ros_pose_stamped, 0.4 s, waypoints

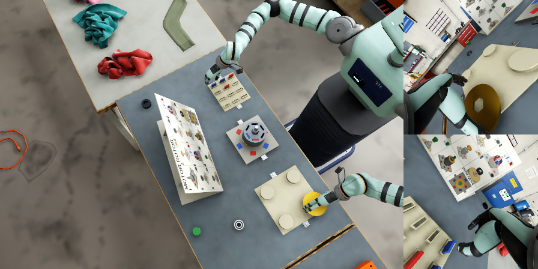R 574 -424 82, -1 -12 -99, 100 -5 0, 21, tips 13 16 104, 13 63 106, 6 37 63. L 485 279 44, 8 -1 -100, -100 1 -8, 81, tips 13 22 96, 17 -101 97, 3 -102 98. Base. Camera 930 186 1279, -14 -31 -94, -86 50 -4
right_pose: {position: {x: 0.5743, y: -0.4236, z: 0.0815}, orientation: {x: 0.722, y: 0.689, z: -0.045, w: 0.042}}
right_gripper: {position: 0.0214}
right_thumb: {thumb_x: 0.0129, thumb_y: 0.0158, thumb_z: 0.1044}
right_index: {index_x: 0.0130, index_y: 0.0630, index_z: 0.1055}
right_middle: {middle_x: 0.0056, middle_y: 0.0367, middle_z: 0.0625}
left_pose: {position: {x: 0.4850, y: 0.2788, z: 0.0441}, orientation: {x: -0.704, y: 0.709, z: -0.031, w: 0.027}}
left_gripper: {position: 0.0806}
left_thumb: {thumb_x: 0.0127, thumb_y: 0.0222, thumb_z: 0.0962}
left_index: {index_x: 0.0174, index_y: -0.1013, index_z: 0.0972}
left_middle: {middle_x: 0.0031, middle_y: -0.1018, middle_z: 0.0984}
base: {forward: 0.0000, left: 0.0000, turn_left: 0.000}

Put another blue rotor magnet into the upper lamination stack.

right_pose: {position: {x: 0.5594, y: -0.4298, z: 0.0370}, orientation: {x: 0.708, y: 0.704, z: -0.042, w: 0.041}}
right_gripper: {position: 0.0212}
right_thumb: {thumb_x: 0.0134, thumb_y: 0.0158, thumb_z: 0.1044}
right_middle: {middle_x: 0.0056, middle_y: 0.0367, middle_z: 0.0627}
left_pose: {position: {x: 0.4851, y: 0.2789, z: 0.0441}, orientation: {x: -0.704, y: 0.709, z: -0.031, w: 0.027}}
left_thumb: {thumb_x: 0.0126, thumb_y: 0.0230, thumb_z: 0.0968}
left_index: {index_x: 0.0173, index_y: -0.1015, index_z: 0.0971}
left_middle: {middle_x: 0.0031, middle_y: -0.1017, middle_z: 0.0985}
base: {forward: 0.0001, left: -0.0001, turn_left: 0.000}
